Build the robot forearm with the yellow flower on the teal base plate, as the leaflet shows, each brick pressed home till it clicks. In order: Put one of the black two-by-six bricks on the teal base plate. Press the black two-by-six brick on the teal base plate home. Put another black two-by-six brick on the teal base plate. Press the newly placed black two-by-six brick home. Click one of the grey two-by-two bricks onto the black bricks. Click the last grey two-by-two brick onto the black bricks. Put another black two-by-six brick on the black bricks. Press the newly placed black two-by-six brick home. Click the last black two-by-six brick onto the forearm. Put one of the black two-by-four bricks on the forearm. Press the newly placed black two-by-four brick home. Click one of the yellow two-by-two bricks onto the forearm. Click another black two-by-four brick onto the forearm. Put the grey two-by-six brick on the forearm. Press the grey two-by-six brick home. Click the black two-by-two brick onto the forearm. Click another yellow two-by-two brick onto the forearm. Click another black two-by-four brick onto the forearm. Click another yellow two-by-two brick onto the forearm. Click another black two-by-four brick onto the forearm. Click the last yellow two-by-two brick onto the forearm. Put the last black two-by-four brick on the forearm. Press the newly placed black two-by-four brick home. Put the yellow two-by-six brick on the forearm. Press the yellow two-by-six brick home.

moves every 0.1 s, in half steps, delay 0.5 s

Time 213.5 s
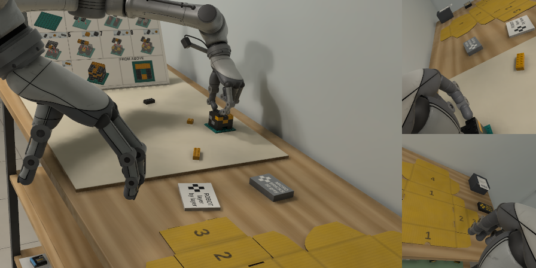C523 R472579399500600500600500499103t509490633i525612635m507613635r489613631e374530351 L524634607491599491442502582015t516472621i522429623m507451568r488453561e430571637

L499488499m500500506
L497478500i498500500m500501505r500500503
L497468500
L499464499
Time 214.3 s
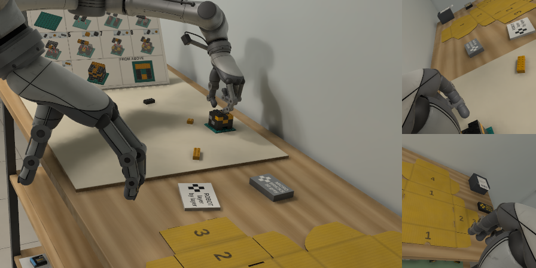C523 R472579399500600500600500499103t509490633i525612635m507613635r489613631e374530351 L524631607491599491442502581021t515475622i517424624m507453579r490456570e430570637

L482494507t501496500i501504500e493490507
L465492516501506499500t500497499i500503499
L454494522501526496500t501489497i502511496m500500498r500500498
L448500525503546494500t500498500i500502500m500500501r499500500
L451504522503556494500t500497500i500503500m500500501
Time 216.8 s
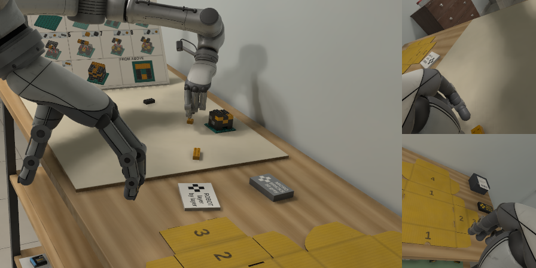C523 R472579399500600500600500499103t509490633i525612635m507613635r489613631e374530351 L506641615499600497518503598013t516470622i518428623m507453580r489456572e430575636

L499500499
Lt501495500i501505500
Lt501495500i501505500
L497498500t501495500i501505500
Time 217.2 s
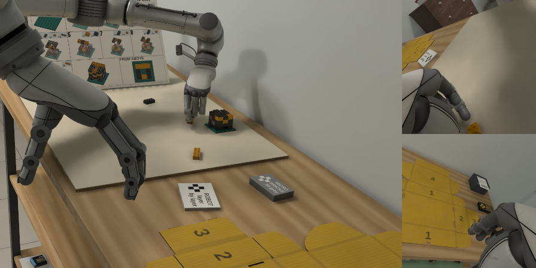C523 R472579399500600500600500499103t509490633i525612635m507613635r489613631e374530351 L506644615500600498518502598013t516470622i518428623m507453580r489456572e430577636

Lt501495500i500505500
Lt500499499i500501499
Lt500496498i500504498m500500499r500500499
Lt501495498i501505497m500500497r500500497
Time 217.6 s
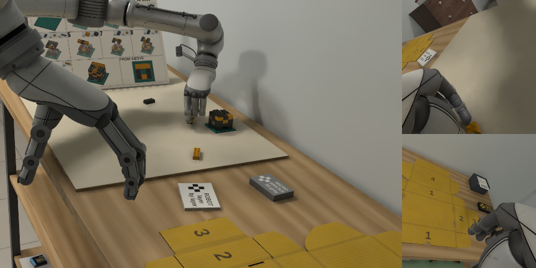C523 R472579399500600500600500499103t509490633i525612635m507613635r489613631e374530351 L506645614500600498518502598006t517465622i518433624m507453580r489456572e430577636

L497496500m500500496
L497484500t500494498i501505498r500500497
L499468499500496500500t501493498i501506497m500500497r500500497
L499444499500482503500t501492497i501507497m500500497r500500497e485468513
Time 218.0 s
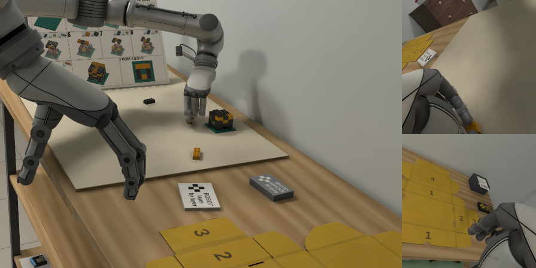C523 R472579399500600500600500499103t509490633i525612635m507613635r489613631e374530351 L506644614500600498518502598001t518462623i519436624m507453580r489456572e430577636

L501426499500466503500e476458522
L518428495499450504500t500492497i501508497m500500497r500499497e481460517
L538444487499442504500
L559468479499440504500t500492497m500500497r500499497
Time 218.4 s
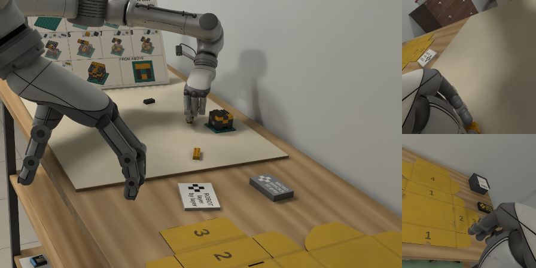C523 R472579399500600500600500499103t509490633i525612635m507613635r489613631e374530351 L506643614500600498518502598001t518462622i519436624m507453577r489456569e429577636

L573490476497442506500
L569506477499454504500t500492497m500500497r500499497
L560510480500468500500
L541512486499484499500
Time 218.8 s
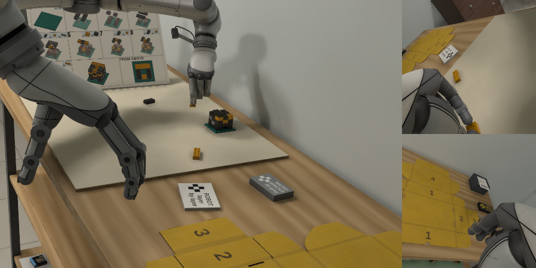C523 R472579399500600500600500499103t509490633i525612635m507613635r489613631e374530351 L507630614498600498494502600001t518461622i519436624m507453573r489456565e425569640

L524514490t500492497m500499499r500499499
L511508494501500499500
hold
Lt500492497m500499499
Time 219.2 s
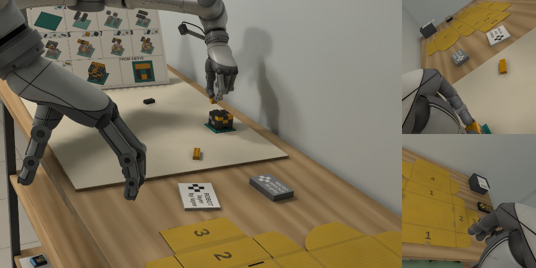C523 R472579399500600500600500499103t509490633i525612635m507613635r489613631e374530351 L520626610494600495458502591001t518461622i519436624m507453571r489455562e429568637

Lt500492497
L497500500499500499500t500492497
L499502501494498500500t500492497
L497504503490494499500t500492497i502508496
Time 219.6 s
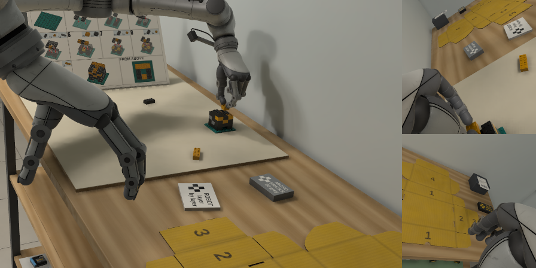C523 R472579399500600500600500499103t509490633i525612635m507613635r489613631e374530351 L528629607494600494449502586001t518461622i519436624m507452568r489454560e434570633

L497512503492496500500t500492497
L497516500t500492497
L499516499500500500500t500492497i501508496
L497510500t500492497
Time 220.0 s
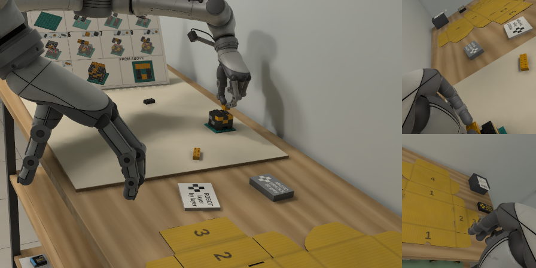C523 R472579399500600500600500499103t509490633i525612635m507613635r489613631e374530351 L528629607495600494449502586002t518461622i519436624m507451567r489453560e434570633

L496504499t500492497
L494500497t500492497
Lt500492497
Lt500492497
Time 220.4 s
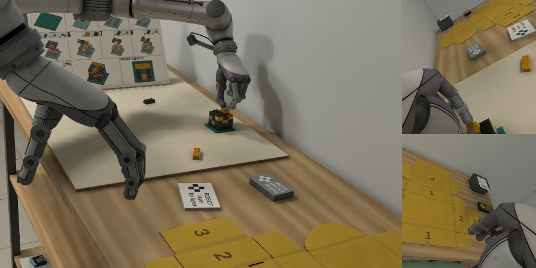C523 R472579399500600500600500499103t509490633i525612635m507613635r489613631e374530351 L528632607495599489447507584002t518461622i519436624m507451567r489453560e434573633

Lt500492497
Lt500492497
L497500500t500490497i501511495m500500501r500500501
L497508500t501482493i503518490m500500502e501500496
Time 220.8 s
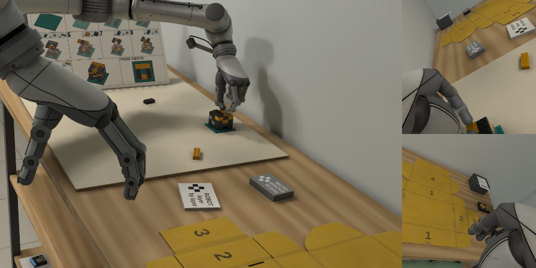C523 R472579399500600500600500499103t509490633i525612635m507613635r489613631e374530351 L528633607495599489447506584002t518462622i519436624m507451567r489453560e433573634

L497516500t502475489i505524485e506500494
L497522500504500496500t503474488m500500501e497506500
L496528499505500491500t502475488m500500499
L499528501499500504500t503474488r500500499
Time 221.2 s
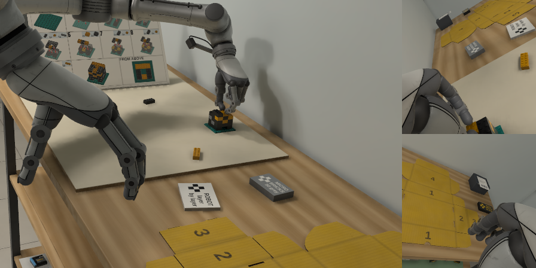C523 R472579399500600500600500499103t509490633i525612635m507613635r489613631e374530351 L528633607495599489447506584002t518461622i519436624m507451567r489453560e433573634

L501528504490500519500t503473488
L500526503496500507500t503473488
L496524501505500491500t503473489
L493516502506500494500t503473489
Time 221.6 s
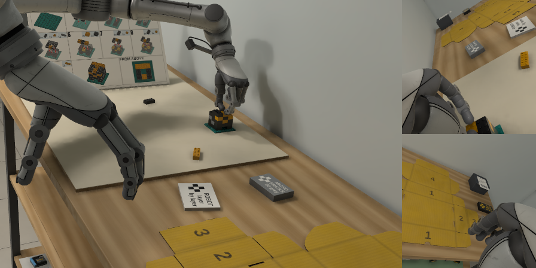C523 R472579399500600500600500499103t509490633i525612635m507613635r489613631e374530351 L528634607497599490447506584002t518462622i521436623m507451569r489453561e433573634

L494508503500500503500t503473488
L497502503497498506500t503473488
L499498501t502479491i503518490
L499496501500498500500t501493498i501507497
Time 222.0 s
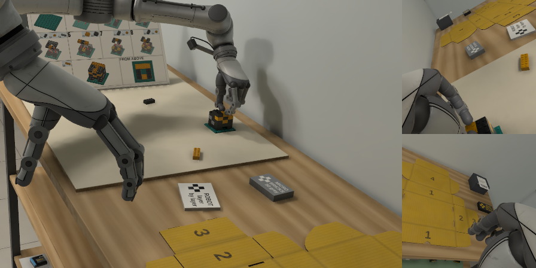C523 R472579399500600500600500499103t509490633i525612635m507613635r489613631e375530351 L528635607494599488446507584002t518463622i520437622m507452568r489453560e435574632

Lt500501500i500500499
Li500499500
Lt500502500
Lt500502500i500498500
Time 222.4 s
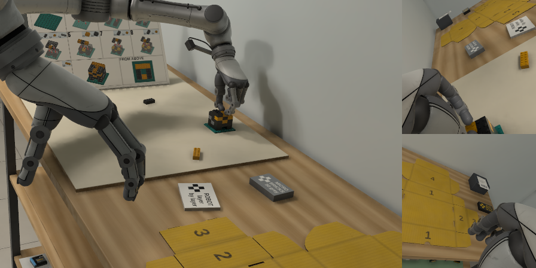C523 R472579399500600500600500499103t509490633i525612635m507613635r489613631e374530351 L528634607495599489446506584002t518462622i519437623m507452568r489454560e433573634

Lt499504500i499496500
L497498500
Lm500501505r500502504
L497498500m500500506r500503507
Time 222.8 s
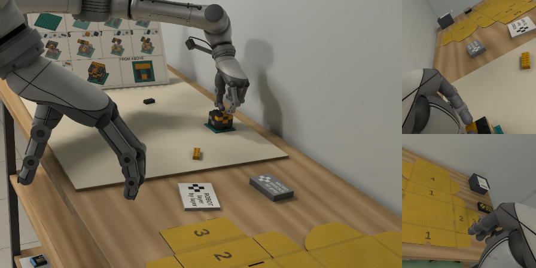C523 R472579399500600500600500499103t509490633i525612635m507613635r489613631e374530351 L528634607495599489445506584003t517463622i519436623m507452568r489454560e433573634

L497496500t500501500i500499501m500500506r500502508
L497488500m500500506r500501506
L499478499m500501505r500500504
L499468499m500501505r500500503
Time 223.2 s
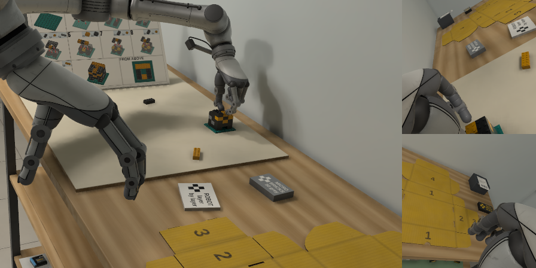C523 R472579399500600500600500499103t509490633i525612635m507613635r489613631e374530351 L528634607495599489445506584008t517466622i519433623m507452568r489454560e433573634

L497464500r500500502
L497474500
hold
hold
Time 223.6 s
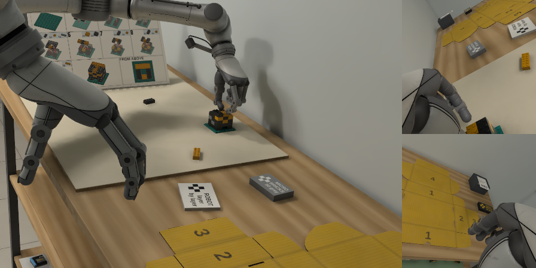C523 R472579399500600500600500499103t509490633i525612635m507613635r489613631e374530351 L528633607495599489445506583010t517467622i518431624m507452576r489456569e433573634

hold
L483496512500498500500t499503500i499497500
L465492525500492500500t499506500i499494500e469484526
L447492541501474499500t498509500i498491500
